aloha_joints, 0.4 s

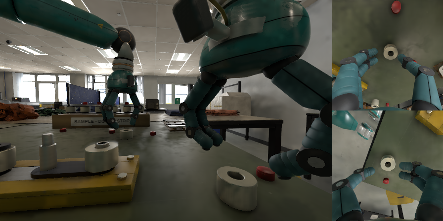R joints 137 59 -86 138 108 -75 67, 312 -71 47, 1 1 -100, 79 61 1, 49, tips 0 -36 135, 12 31 131, -12 31 131. L joints 131 61 -94 96 -72 82 23, 533 139 51, 0 1 -100, 80 -60 -1, 45, tips 0 31 146, 12 -30 147, -12 -30 147. Torso joints 370. Base. Camera 185 2 101, 100 3 -5, 3 -100 0
[2.287, 1.071, -1.639, 1.678, -1.250, 1.433, 0.400, 0.35, 0.000, 0.031, 0.146, 0.012, -0.030, 0.147, -0.012, -0.030, 0.147, 2.384, 1.030, -1.509, 2.404, 1.886, -1.310, 1.170, 0.39, 0.000, -0.036, 0.135, 0.012, 0.031, 0.131, -0.012, 0.031, 0.131, 0.370, 0.000, 0.000, 0.000]

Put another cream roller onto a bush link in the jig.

[2.276, 1.043, -1.640, 1.647, -1.261, 1.421, 0.397, 0.36, 0.000, 0.032, 0.146, 0.012, -0.030, 0.147, -0.012, -0.030, 0.147, 2.383, 1.028, -1.512, 2.407, 1.882, -1.311, 1.180, 0.35, 0.000, -0.031, 0.130, 0.012, 0.029, 0.131, -0.012, 0.029, 0.130, 0.370, 0.000, 0.000, 0.000]
